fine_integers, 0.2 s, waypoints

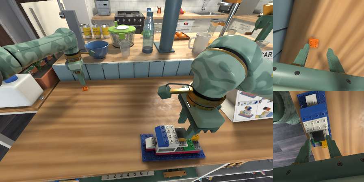R 406 -100 134, 0 0 -100, 97 23 0, 39. L 642 390 79, -1 -1 -100, -89 -45 1, 45. Base. Head 10 42. Camera 215 15 434, 73 13 -67, 17 -98 0
40565,-10047,13420,-19479,-24619,35,3867,64152,39032,7947,26717,-16388,-29,4536,0,0,0,1750,7346

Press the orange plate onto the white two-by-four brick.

40554,-10041,13420,-19477,-24613,24,3867,64830,40665,6170,27376,-15503,-22,4537,16,-2,1,1753,7344
